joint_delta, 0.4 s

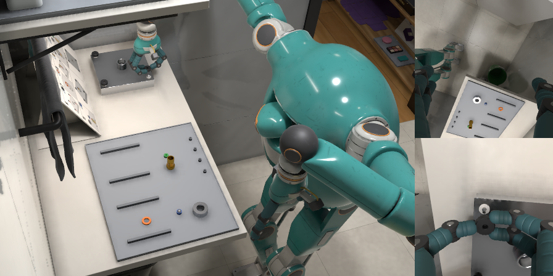R joints 51 113 -61 111 -76 64 -168, 327 -511 56, -1 -1 -100, 100 2 -1, 12, tips 0 -16 128, 12 14 130, -12 13 130. L joints 112 96 -64 115 -58 109 66, 339 320 319, -1 0 -100, 96 26 -1, 126, tips 0 75 145, 12 -74 147, -12 -74 147. Torso joints 468. Base. Camera 849 885 1350, -33 -59 -74, -90 42 6

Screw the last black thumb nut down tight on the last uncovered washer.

R497491501509488496518488t500505498i500495497m500496498 B500500500
